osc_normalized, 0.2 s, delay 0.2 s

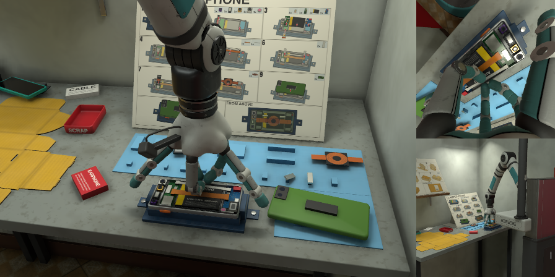R 533 -41 33, -4 -1 -100, 98 18 -4, 10, tips 0 -13 133, 111 -36 131, 8 10 133, -8 10 134, -111 -36 130. Base. Camera 81 -281 485, 74 37 -57, 42 -91 -4

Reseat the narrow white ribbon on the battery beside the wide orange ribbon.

[-0.001, 0.001, -0.009, 0.000, 0.000, 0.000, 0.81, 0.000, 0.000, 0.000, 0.000, 0.000, 0.000, -0.006, 0.001, -0.001, 0.007, -0.005, -0.006, 0.000, 0.000, 0.000, 0.000, 0.000, 0.000]
